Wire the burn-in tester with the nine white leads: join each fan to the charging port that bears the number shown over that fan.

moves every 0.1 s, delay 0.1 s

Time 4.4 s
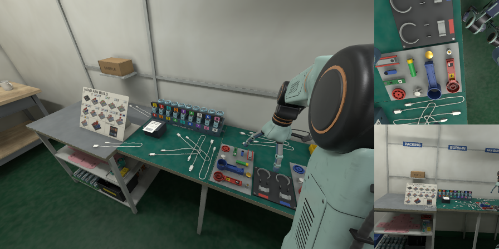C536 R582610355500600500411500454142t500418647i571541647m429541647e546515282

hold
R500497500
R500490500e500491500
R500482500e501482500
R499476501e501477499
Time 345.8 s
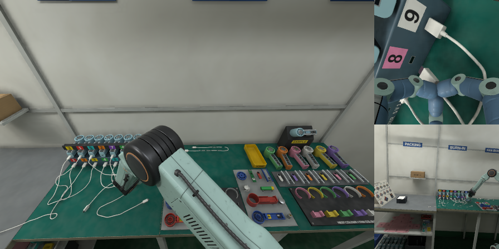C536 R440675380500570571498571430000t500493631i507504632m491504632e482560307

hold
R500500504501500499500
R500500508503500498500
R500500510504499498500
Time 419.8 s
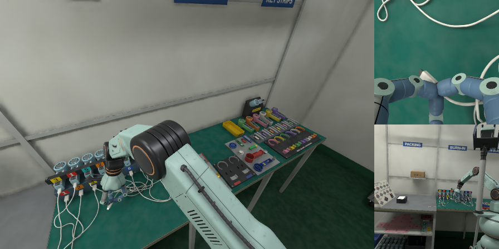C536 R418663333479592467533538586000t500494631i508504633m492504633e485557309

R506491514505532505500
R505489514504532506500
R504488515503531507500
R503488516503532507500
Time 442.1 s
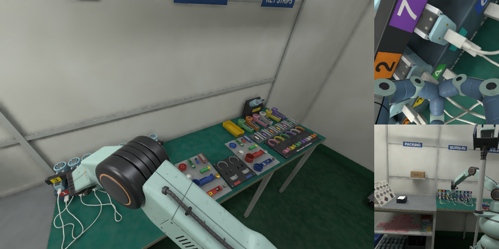C536 R397660360477578558536562430000t500495631i508505633m492505633e475557295

R499500503
R498500505
R496500506
R495500508
R495500510
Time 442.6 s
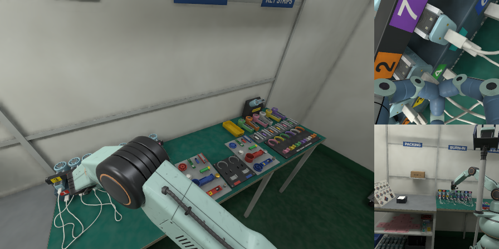C536 R397660360477578558536562430000t500495630i508506633m492506633e475558296

R494501511
R493501513t500506495
R493501514
R493501514
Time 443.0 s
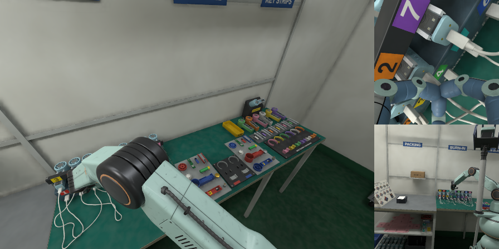C536 R396660361477579557537561430001t500497629i508508632m492508632e474559297

hold
R495502510
R497502506
R499502503
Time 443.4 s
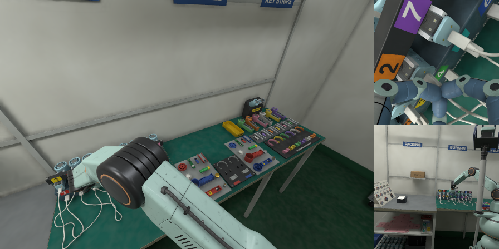C536 R396660362477579557537562430001t500498629i508509632m492509632e474559297

R500502500
R500501499
R501501499
hold
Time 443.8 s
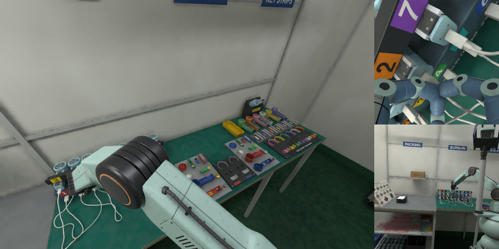C536 R397660360477578558536562430000t500495630i508506633m492506633e475557295

hold
R500500500501500501500
R500500499502500501500t500503497i489494491m510494491
R500501499504500501500t500495500i499499496m501499496
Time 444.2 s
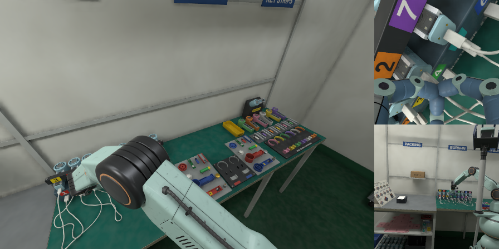C536 R398660360476578558536563431000t500495631i508505633m492505633e475557295

R500501499506500502500t500490502i506503499m494503499
R501500498507500503500t500490502i507505500m493505500
R502500497507500504500i507505501
R502499496507500504500t500492501i508505501m492505501
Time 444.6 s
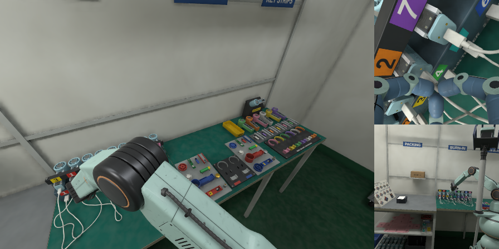C536 R398660359474572564534569436010t500486632i511506632m489506631e475557294

R502499495507500503500
R503497493505499502500
R504496491t500498500
R505494491501500501500
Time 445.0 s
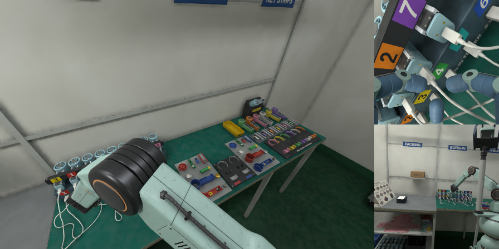C536 R399659357470564570531576443027t500479633i519511633m482511632e475556292

R505495491
R503497495
hold
R500500500
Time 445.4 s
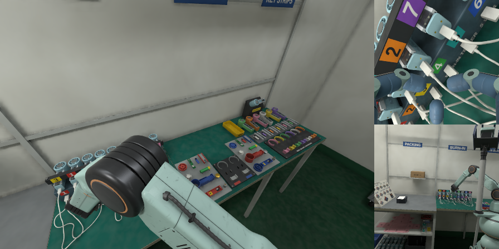C536 R400657354470563571530577444028t500478633i519511633m481511633e476553290

hold
R501499499t500494500i505503500m495503500
R502493497t500492500i507504500m493504500
R504485496
R510476497
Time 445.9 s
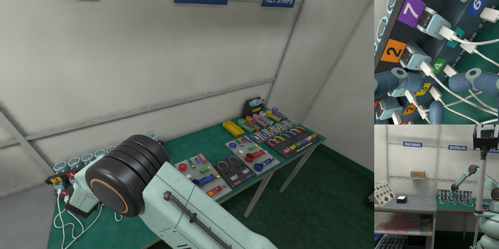C536 R401655353470563571530577444036t500473633i523513633m478513633e476552290

R518468501i501501500
R527463509499500501500
R534462517498500501500
R539464522
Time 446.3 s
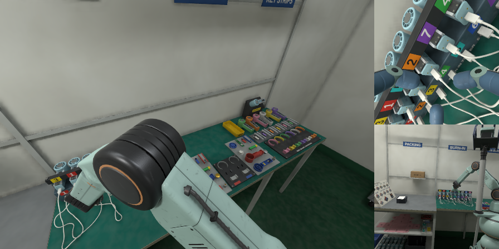C536 R408643354469564571530577444044t500470633i526515633m474515633e486541289

R542467522499500501500
R545468521
R547469519499499500500
R548471515499499500500
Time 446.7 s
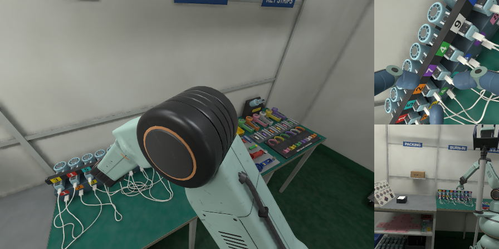C536 R426627363468564569529577443044t500470633i526515633m474515633e503528289

R550472511
R551473507500500501500
R552474503
R552477498500500500500
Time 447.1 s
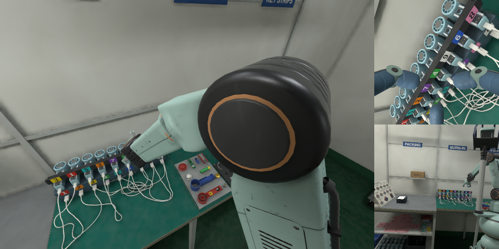C536 R447615368466564568529577442044t500470633i526515633m474515633e521518283

R551479495
R545484493500499499500
R537488492
R526493493
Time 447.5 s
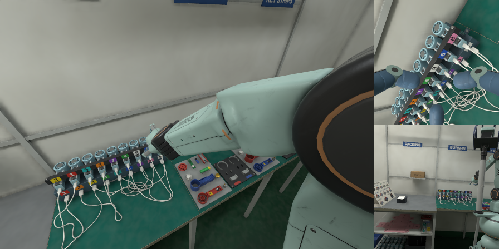C536 R469605366465564568529577443044t500470633i526515633m474515633e536512271

R517496495
R508499498
R502500499
R500501500
